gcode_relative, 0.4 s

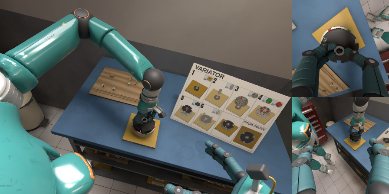R 404 -97 329, -25 83 -50, 97 25 -5, 126, tips 0 -75 146, 12 74 147, -12 74 147. L 444 174 108, 3 0 -100, -96 -27 -3, 18, tips 0 18 145, 12 -17 146, -12 -18 147. Base. Camera 209 -135 687, 38 54 -75, 89 -44 14

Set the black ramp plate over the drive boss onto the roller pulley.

T2 G91 G1 X-0.2 Y0.0 Z-2.2 A0.0 B0.0 C0.0 S2.8
